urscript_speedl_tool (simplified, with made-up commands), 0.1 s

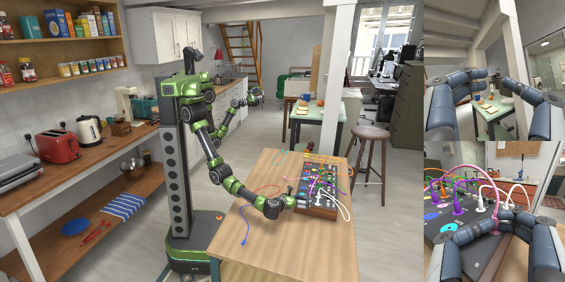R 458 796 1063, 99 6 11, 11 -14 -98, 2, tips 0 -8 126, 12 12 130, -12 11 130. L 369 427 1997, 74 -51 44, 60 22 -77, 21, tips 0 20 130, 12 -18 131, -12 -18 131. Base. Camera 877, -2 39 92, 100 5 0

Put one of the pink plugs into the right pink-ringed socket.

right: speedl(in_tool([-0.005, 0.002, 0.008, 0.00, 0.00, 0.00]), a=5)
right: rq_move(255)
right: set_thumb([0.000, 0.000, 0.000])
right: set_index([0.000, 0.000, 0.000])
right: set_middle([0.000, 0.000, 0.000])
left: speedl(in_tool([-0.001, 0.011, 0.003, 0.00, 0.00, 0.00]), a=5)
left: rq_move(213)
left: set_thumb([0.000, 0.000, 0.000])
left: set_index([0.000, 0.000, 0.000])
left: set_middle([0.000, 0.000, 0.000])
set_base([0.000, 0.000, 0.00])
